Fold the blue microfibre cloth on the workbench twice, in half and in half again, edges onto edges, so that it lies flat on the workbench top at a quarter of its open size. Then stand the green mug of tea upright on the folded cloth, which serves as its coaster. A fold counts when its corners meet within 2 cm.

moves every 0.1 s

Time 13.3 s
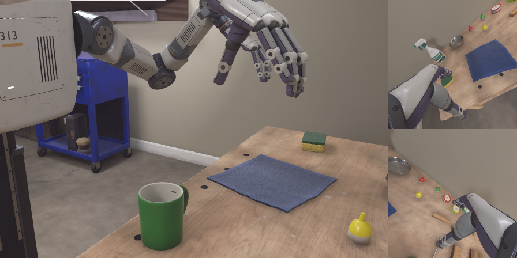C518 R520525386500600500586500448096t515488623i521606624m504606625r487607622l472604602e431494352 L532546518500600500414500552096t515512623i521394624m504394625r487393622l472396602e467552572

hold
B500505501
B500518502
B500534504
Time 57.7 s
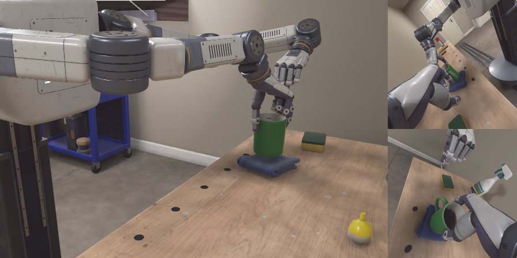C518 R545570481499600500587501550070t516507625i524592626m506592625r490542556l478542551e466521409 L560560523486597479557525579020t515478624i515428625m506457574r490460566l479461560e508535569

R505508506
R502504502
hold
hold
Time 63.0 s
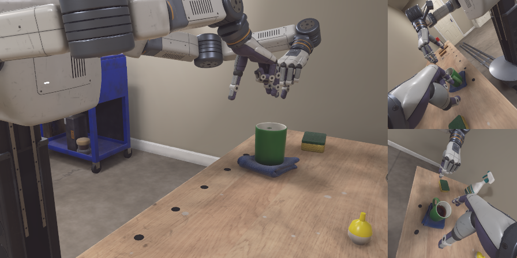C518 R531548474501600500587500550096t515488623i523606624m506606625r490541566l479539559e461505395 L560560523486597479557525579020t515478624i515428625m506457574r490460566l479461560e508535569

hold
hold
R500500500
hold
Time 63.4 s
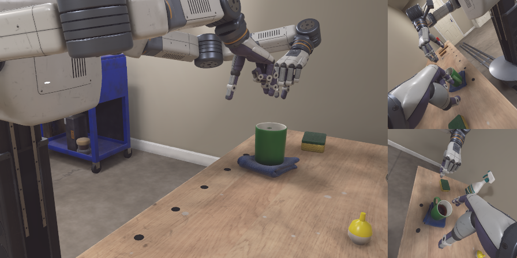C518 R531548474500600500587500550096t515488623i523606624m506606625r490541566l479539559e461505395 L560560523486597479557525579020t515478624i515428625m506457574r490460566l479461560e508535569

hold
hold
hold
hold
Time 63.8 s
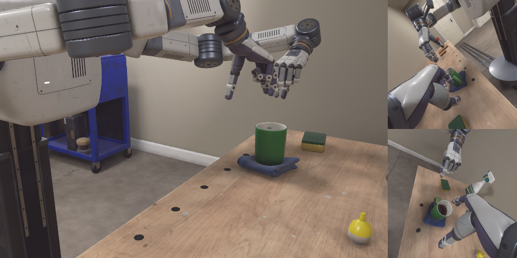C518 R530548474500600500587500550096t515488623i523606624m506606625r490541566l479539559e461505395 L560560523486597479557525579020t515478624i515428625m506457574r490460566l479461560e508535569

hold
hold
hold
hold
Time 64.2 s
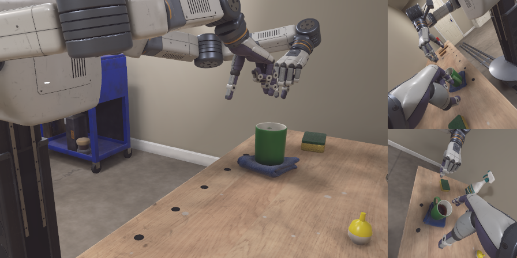C518 R530548474500600500587500550096t515488623i523606624m506606625r490541566l479539559e461505395 L560560523486597479557525579020t515478624i515428625m506457574r490460566l479461560e508535569

done
